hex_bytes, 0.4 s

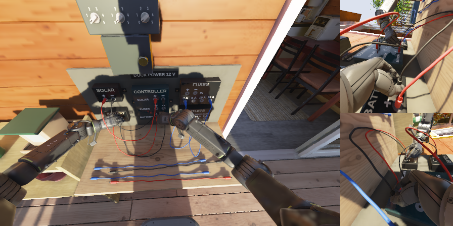R -31 530 457, 2 74 67, -100 0 4, 2, tips 10 29 105, 15 49 106, 5 38 52, -8 36 47, -18 35 43. L -277 543 458, 27 65 71, -90 43 -5, 12, tips 13 -22 105, 13 -57 105, 6 -37 62, -8 -34 56, -18 -33 50. Base. Camera 654, 0 72 70, 100 0 0

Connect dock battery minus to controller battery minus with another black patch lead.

7E280581A800800800FFF800800800800800800800800800800800800800800800800800800800800800D87800800800800800800800800800800800800800800800800800800
